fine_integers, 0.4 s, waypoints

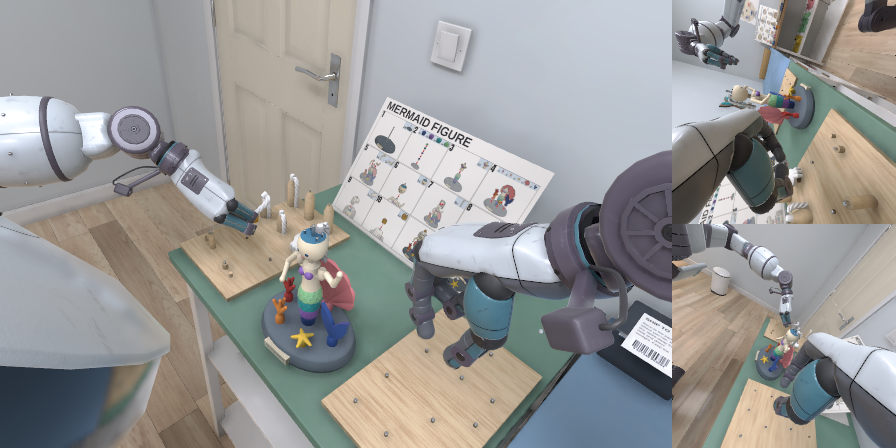R 517 -60 273, 0 0 -100, 18 98 0, 7, tips 21 39 153, 24 78 155, 9 54 93. L 580 409 103, 65 -8 -75, 1 100 -9, 0, tips 24 -46 132, 27 -71 135, 9 -54 81. Camera 239 -167 609, 57 56 -60, 74 -67 8
51702,-5953,27302,2915,31255,-30,660,2113,3874,15317,2375,7753,15482,878,5396,9293,57981,40861,10253,-292,24270,-1158,0,2445,-4585,13244,2710,-7061,13516,876,-5411,8122

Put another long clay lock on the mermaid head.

51717,-5931,27290,2913,31249,-45,629,2174,3853,15285,2362,7793,15485,877,5407,9233,58276,40741,14812,-546,19514,-919,0,2447,-4747,13146,2741,-6847,13371,873,-5413,8112
